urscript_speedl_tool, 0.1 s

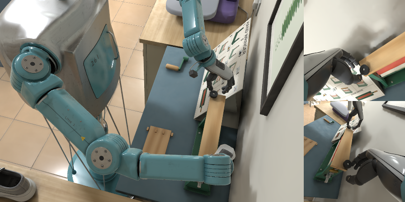R 206 896 413, 0 100 0, 58 0 82, 33, tips 15 23 124, 23 72 125, 6 70 125. L 244 896 728, -1 100 0, -99 -1 10, 32, tips 14 -24 124, 24 -71 125, 6 -70 125. Base. Camera 1145, 0 80 60, 100 0 0

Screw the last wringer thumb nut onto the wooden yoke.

speedl(in_tool([0.003, 0.023, -0.002, 0.00, 0.00, 0.00]), a=5) # right
rq_move(170) # right
set_thumb([0.000, 0.000, 0.000]) # right
set_index([0.000, 0.000, 0.000]) # right
set_middle([0.000, 0.009, -0.002]) # right
speedl(in_tool([0.000, 0.023, 0.001, 0.00, 0.00, 0.00]), a=5) # left
rq_move(168) # left
set_thumb([0.008, 0.006, 0.010]) # left
set_index([0.000, 0.000, 0.000]) # left
set_middle([0.000, 0.000, 0.000]) # left
set_base([0.000, 0.000, 0.00])
